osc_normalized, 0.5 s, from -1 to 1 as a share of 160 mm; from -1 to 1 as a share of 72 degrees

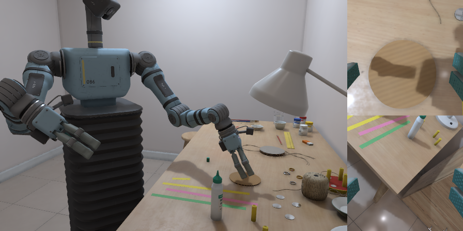R 551 -132 955, 28 72 -64, 93 -5 36, 120. L 532 410 789, 35 34 -87, 75 -66 4, 120. Camera 1191 -236 1183, -87 45 -21, 46 89 0

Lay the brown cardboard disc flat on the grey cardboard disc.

[0.000, 0.000, 0.000, 0.000, 0.000, 0.000, -1.00, 0.014, 0.016, -0.010, -0.002, -0.002, 0.000, -1.00]
